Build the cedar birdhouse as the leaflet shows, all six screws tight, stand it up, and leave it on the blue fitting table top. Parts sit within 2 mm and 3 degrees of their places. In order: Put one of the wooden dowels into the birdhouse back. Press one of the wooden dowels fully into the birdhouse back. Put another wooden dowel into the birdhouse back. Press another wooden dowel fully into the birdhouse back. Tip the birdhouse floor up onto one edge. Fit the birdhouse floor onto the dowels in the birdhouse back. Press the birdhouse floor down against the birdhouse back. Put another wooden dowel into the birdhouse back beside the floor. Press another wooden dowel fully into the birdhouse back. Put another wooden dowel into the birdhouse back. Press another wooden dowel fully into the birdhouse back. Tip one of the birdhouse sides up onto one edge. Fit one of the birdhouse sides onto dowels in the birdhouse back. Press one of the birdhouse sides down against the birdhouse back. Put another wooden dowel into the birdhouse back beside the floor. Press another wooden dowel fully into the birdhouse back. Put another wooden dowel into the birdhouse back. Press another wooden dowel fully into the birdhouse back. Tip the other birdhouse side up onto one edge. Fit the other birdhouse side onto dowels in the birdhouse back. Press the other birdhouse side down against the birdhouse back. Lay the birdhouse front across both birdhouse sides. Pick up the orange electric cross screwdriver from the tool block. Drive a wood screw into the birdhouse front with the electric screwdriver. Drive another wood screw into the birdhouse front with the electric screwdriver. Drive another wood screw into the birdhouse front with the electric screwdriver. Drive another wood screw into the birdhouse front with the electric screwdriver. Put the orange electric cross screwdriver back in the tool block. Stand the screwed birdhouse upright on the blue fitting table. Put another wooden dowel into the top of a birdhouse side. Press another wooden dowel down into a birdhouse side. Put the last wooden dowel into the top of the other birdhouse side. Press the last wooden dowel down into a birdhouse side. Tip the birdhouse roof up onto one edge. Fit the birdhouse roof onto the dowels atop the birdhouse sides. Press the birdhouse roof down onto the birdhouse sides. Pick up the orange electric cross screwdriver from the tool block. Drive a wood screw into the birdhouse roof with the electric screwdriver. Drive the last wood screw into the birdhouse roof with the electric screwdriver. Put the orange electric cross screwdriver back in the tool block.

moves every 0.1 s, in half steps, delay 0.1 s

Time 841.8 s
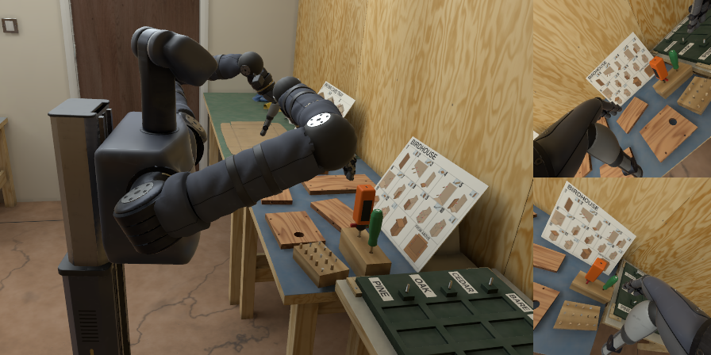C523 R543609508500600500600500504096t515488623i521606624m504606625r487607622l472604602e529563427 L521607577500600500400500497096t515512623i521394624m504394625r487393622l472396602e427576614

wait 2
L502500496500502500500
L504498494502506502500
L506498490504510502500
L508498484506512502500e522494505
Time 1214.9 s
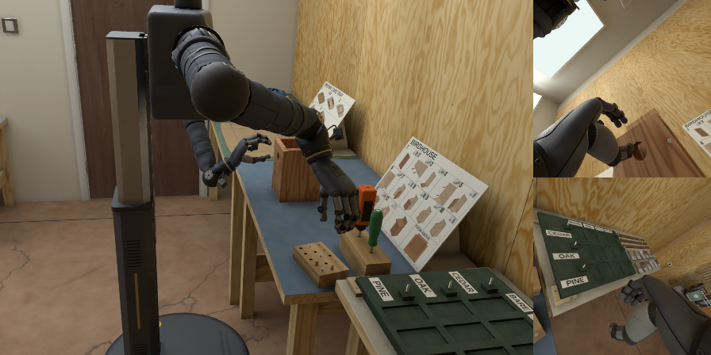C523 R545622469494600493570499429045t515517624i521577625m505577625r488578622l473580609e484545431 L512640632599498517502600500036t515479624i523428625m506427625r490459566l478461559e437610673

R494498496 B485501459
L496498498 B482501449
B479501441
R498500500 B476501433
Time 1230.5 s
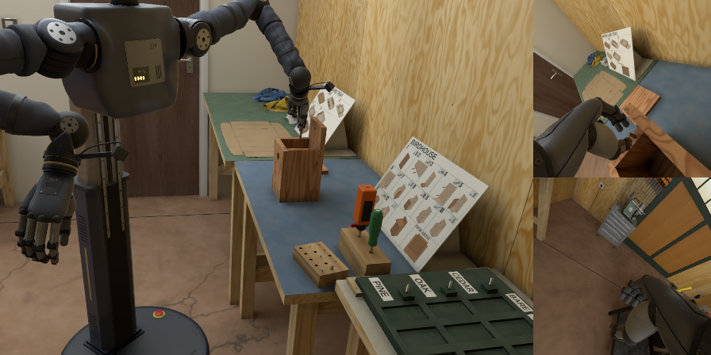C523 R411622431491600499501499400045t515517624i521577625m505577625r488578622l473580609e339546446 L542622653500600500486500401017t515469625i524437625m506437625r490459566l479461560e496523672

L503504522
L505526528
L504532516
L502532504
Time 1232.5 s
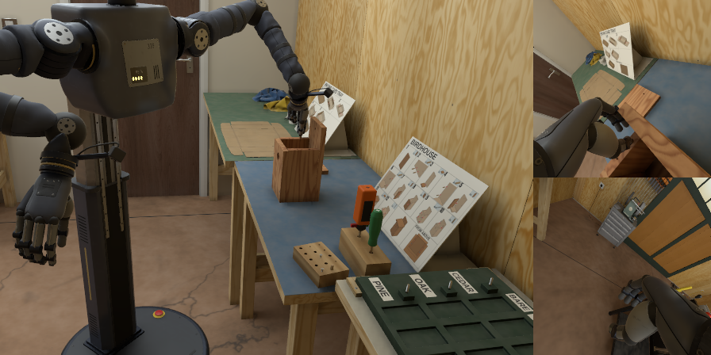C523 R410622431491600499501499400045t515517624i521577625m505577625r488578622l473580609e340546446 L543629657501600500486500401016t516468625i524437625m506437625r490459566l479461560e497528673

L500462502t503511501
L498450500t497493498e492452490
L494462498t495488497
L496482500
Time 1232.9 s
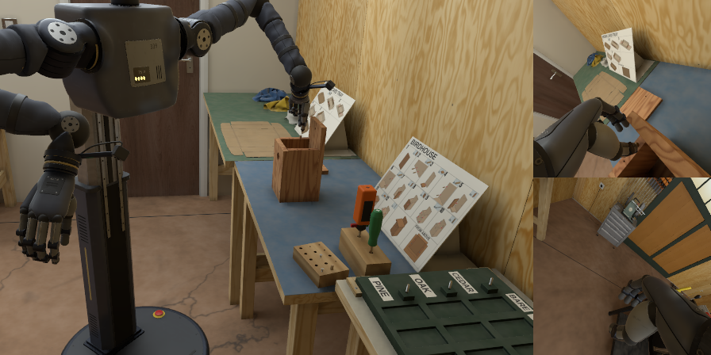C523 R411622431491600499501499400045t515517624i521577625m505577625r488578622l473580609e339546446 L543622657500600500486500401025t519478627i524437625m506437625r490459566l479461560e495521672

Lt498494499
hold
Lt499499500
hold
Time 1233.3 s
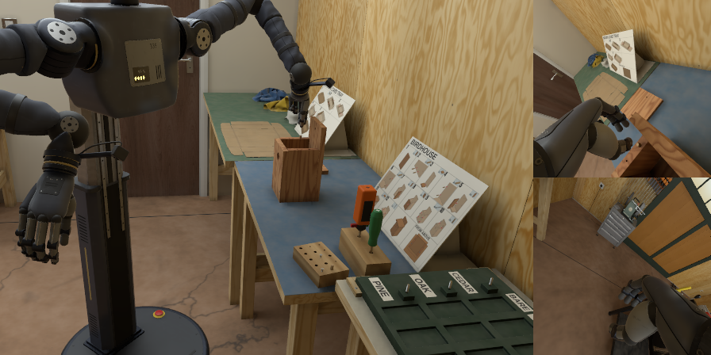C523 R411622431491600499501499400045t515517624i521577625m505577625r488578622l473580609e339545446 L543621657500600500486500401017t516469625i524437625m506437625r490459566l479461560e495518671

hold
L498498498
hold
L500502500
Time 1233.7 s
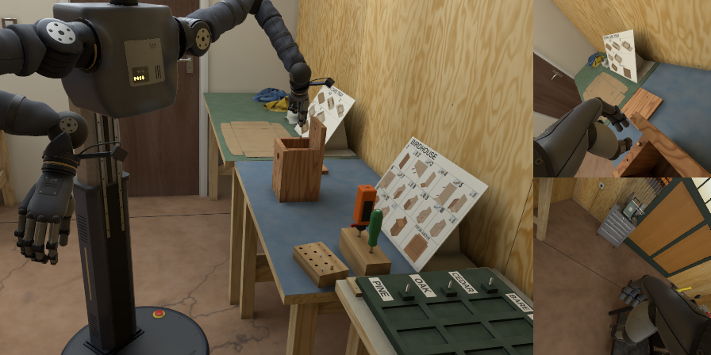C523 R410622431491600499501499400045t515517624i521577625m505577625r488578622l473580609e340545446 L543620657500600500486500401017t515469625i524437625m506437625r490459566l479461560e495518671

hold
hold
B500500501
B499500506
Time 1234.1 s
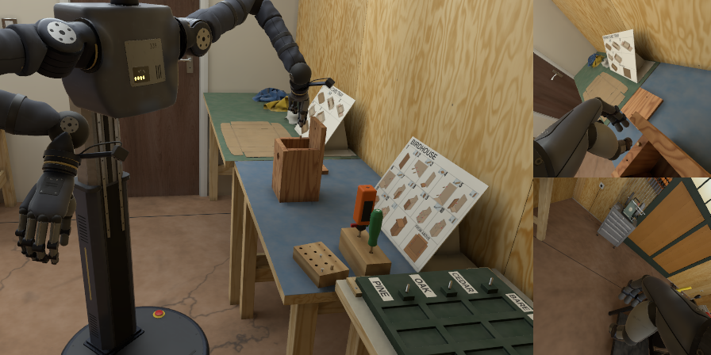C523 R411622431491600499501499400045t515517624i521577625m505577625r488578622l473580609e340545446 L543621657500600500486500401017t515469625i524437625m506437625r490459566l479461560e495518671

B498500516
B497500529
R502498502 L498500504 B496500542
L498500506 B494500552
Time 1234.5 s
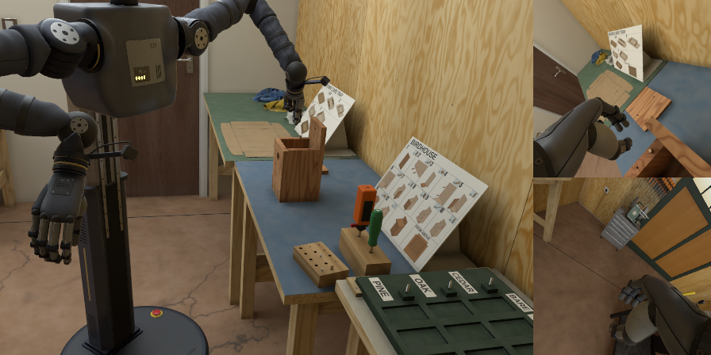C523 R418622432491600499506499400045t515517624i521577625m505577625r488578622l473580609e344545444 L537621665500600500492500400017t515469625i524437625m506437625r490459566l479461560e490518675

R502500502 B493500561
B492500569
B492499576
R500500500 B491499581
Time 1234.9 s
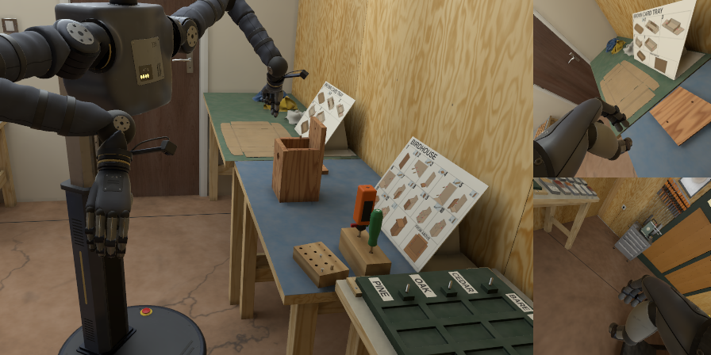C523 R440622439491600497524499403045t515517624i521577625m505577625r488578622l473580609e364546438 L516621689500600500509500400017t515469625i524437625m506437625r490459566l479461560e470518689

L498500502 B490499584
B490499585
L498500500 B490499585
R500500500 B490499581
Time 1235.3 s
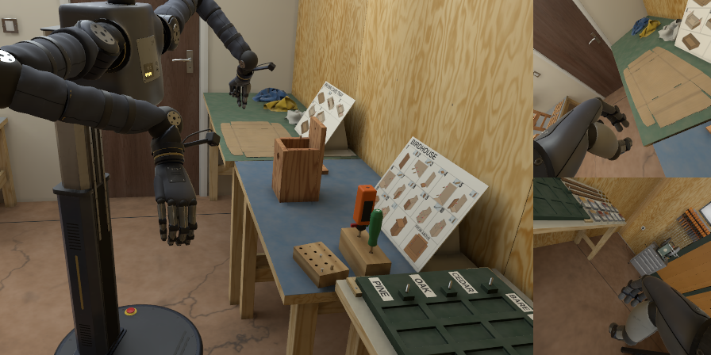C523 R467622453492600495546499411045t515517624i521577625m505577625r488578622l473580609e393546434 L482621715500600500532500405017t515469625i524437625m506437625r490459566l479461560e438517704

R500500500 B491500576
B492500570
B492500562
L502500498 B493500552
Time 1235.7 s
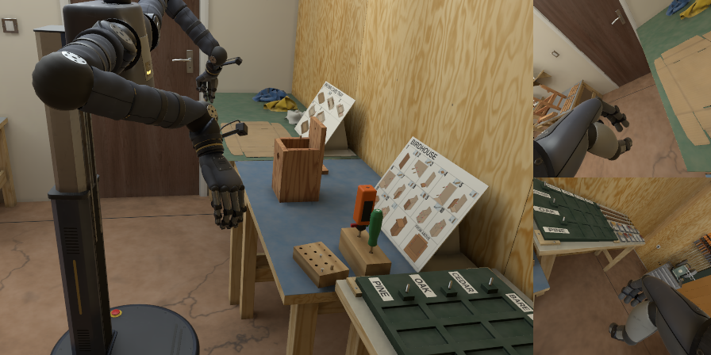C523 R487622471493600494563499423045t515517624i521577625m505577625r488578622l473580609e420546437 L448621730500600500551500414017t515469625i524437625m506437625r490459566l479461560e406518710

R498500498 B495500541
B496500529
R500502498 L504500500 B497500515
R500502496 L506500498
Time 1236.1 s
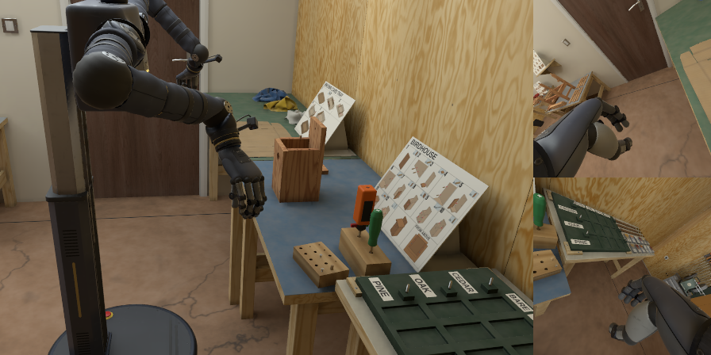C523 R496622482494600493571499430045t515517624i521577625m505577625r488578622l473580609e435546442 L429621735500600500560500420017t515469625i524437625m506437625r490459566l479461560e387518711

hold
R500500498
hold
hold
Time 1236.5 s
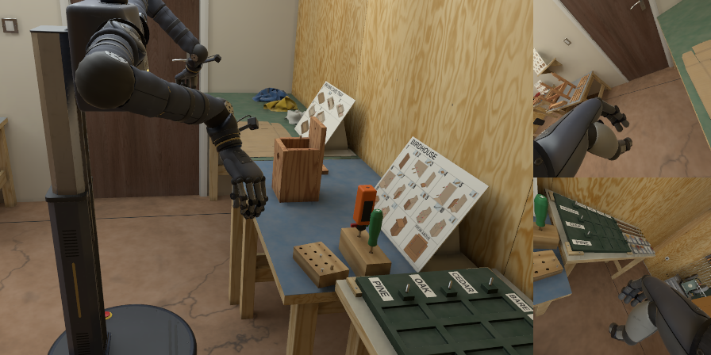C523 R496622481494600493572499430045t515517624i521577625m505577625r488578622l473580609e435545442 L429621734500600500561500420017t515469625i524437625m506437625r490459566l479461560e385518711

hold
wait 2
Rt500499500i500501500m499501500
Rt500494501i500508502m500504501r500495498l500499500
Rt500484502i501518502m500513502r500480489l502486498
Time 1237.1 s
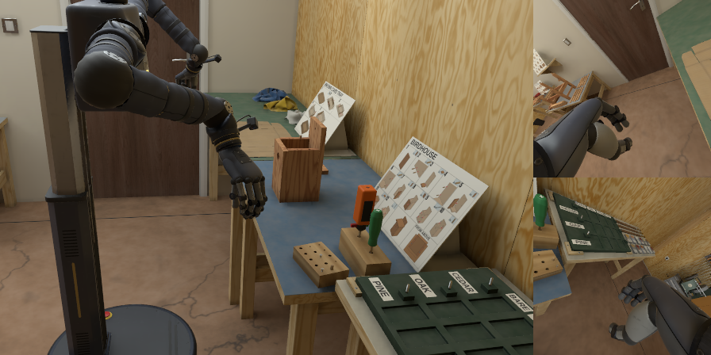C523 R496622481494600493571499430046t515517624i521577625m504577625r488578622l473580609e435545442 L429621734500600500561500420017t515469625i524437625m506437625r490459566l479461560e386518711

Rt500476500i502521500m502522501r502463466l505466485
Rt500478497i502517498m502524499r502470455l506461463
Ri502512497r502485459l504476458
Rm501508499l501494469
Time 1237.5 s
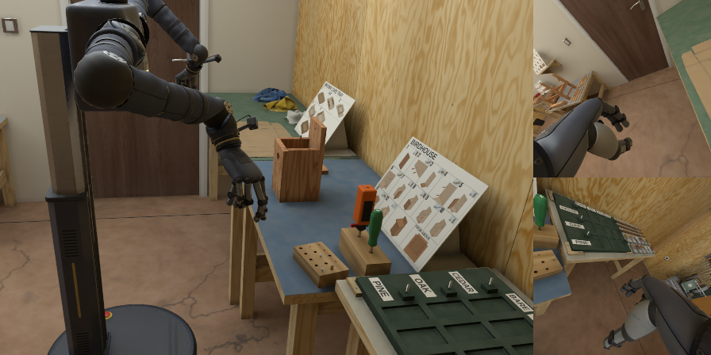C523 R496622481494600493571499430091t515493625i523599626m506598626r489542590l478546593e435545442 L429621734500600500561500420017t515469625i524437625m506437625r490459566l479461560e386518711

Rl500500486
Rt500499500i500501500
Rt500501501i500498501m500499500r500500498l500500497
Rt500515502i500487502m500491500
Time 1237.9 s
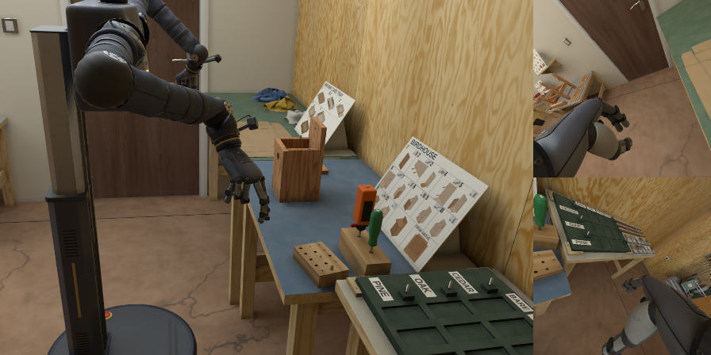C523 R496622481494600493571499430096t515488623i524606624m506606625r490540568l479539562e435545442 L429621734500600500561500420017t515469625i524437625m506437625r490459566l479461560e386518711

Rt500516501i500488501m500488500
Rt500513501i500489500m500488500
Rt500510500i500491499m500488500l501500500
Rt500513500i500489500m500488500
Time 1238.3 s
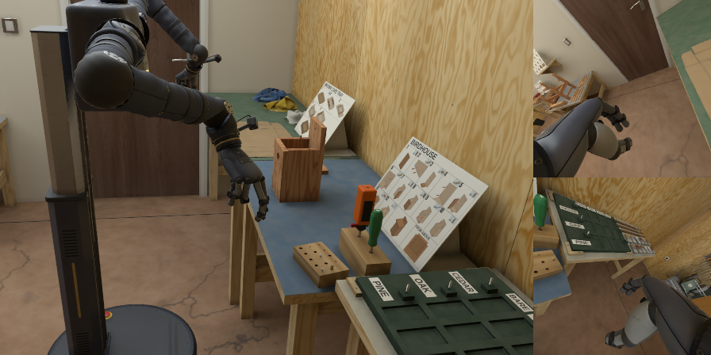C523 R496622481494600493571499430076t515503625i524593626m506595625r490540566l478539560e435545442 L429621734500600500561500420017t515469625i524437625m506437625r490459566l479461560e386518711

Ri500489500m500488500
Rt500510500i500488500m500488500
Rt500509500i500488500m500488500
Rt500509500i500488500m500488500
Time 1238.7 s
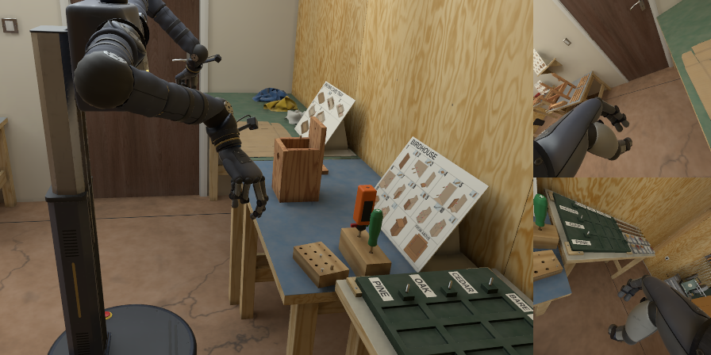C523 R496622481494600493571499430049t515516625i524579626m506580625r490540566l479539560e435545442 L429621734500600500561500420017t515469625i524437625m506437625r490459566l479461560e386518711

Rt500510500i500489500m500488500
Rt500504500i500494500m500494500
Rt500504500i500496500m500495500
Rt500504499i500497499m500498499
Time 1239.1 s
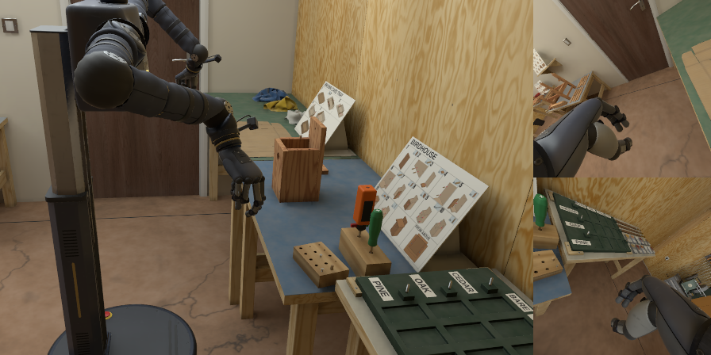C523 R496622481494600493571499430024t515526625i524566626m506566626r490540566l479539560e435545442 L429621734500600500561500420017t515469625i524437625m506437625r490459566l479461560e386518711

Rt501512497i499493498m500494498r500500498l500500498
Rt500505499i499498499m500498499r500500499l500500499
Rt501508498i499496499m500496499r500500498l500500498
Rt499495501i501504501m500503501r500500501l500500501
